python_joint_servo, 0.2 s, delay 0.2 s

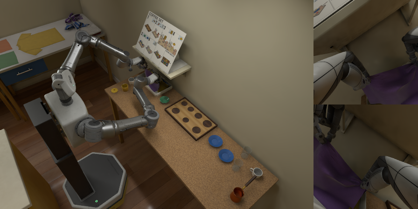R joints 69 23 -72 89 5 -74 89, 783 58 109, 51 6 -86, 86 0 51, 0, tips 17 40 135, 18 54 135, 7 48 68, -12 47 61. L joints 110 61 -117 100 -156 37 -69, 779 224 159, 51 -9 -86, -86 4 -51, 0, tips 17 -41 133, 19 -57 134, 7 -49 68, -11 -47 60. Torso joints 652. Base. Camera -72 -1060 1360, 41 54 -74, 79 -61 -1
right.servo_j([1.208, 0.405, -1.252, 1.545, 0.081, -1.292, 1.559])
right.gripper.move(0.000)
right.move_thumb(0.017, 0.040, 0.135)
right.move_index(0.018, 0.054, 0.135)
right.move_middle(0.007, 0.048, 0.068)
right.move_ring(-0.012, 0.047, 0.061)
left.servo_j([1.914, 1.060, -2.040, 1.742, -2.717, 0.654, -1.198])
left.gripper.move(0.000)
left.move_thumb(0.017, -0.041, 0.133)
left.move_index(0.019, -0.057, 0.134)
left.move_middle(0.007, -0.049, 0.068)
left.move_ring(-0.011, -0.047, 0.060)
torso.move(0.652)
base.move(0.000, 0.000, 0.000)

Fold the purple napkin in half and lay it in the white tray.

right.servo_j([1.216, 0.422, -1.257, 1.597, 0.087, -1.327, 1.572])
right.move_thumb(0.019, 0.059, 0.129)
right.move_index(0.021, 0.038, 0.129)
right.move_ring(-0.011, 0.046, 0.061)
left.servo_j([1.947, 1.096, -2.044, 1.815, -2.699, 0.688, -1.208])
left.move_thumb(0.018, -0.052, 0.129)
left.move_index(0.020, -0.047, 0.130)
left.move_ring(-0.011, -0.046, 0.061)
